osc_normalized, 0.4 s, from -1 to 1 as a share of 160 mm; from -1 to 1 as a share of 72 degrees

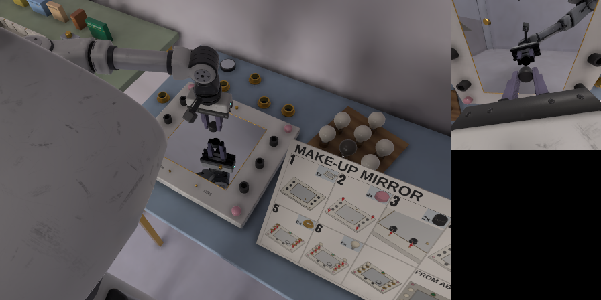R 579 38 81, 1 0 -100, -26 97 0, 27. Base. Camera 148 -315 787, 44 33 -83, 52 -85 -6

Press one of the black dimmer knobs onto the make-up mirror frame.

[-0.001, 0.007, -0.001, 0.000, 0.000, 0.000, 0.99, -0.331, -0.100, -0.003]
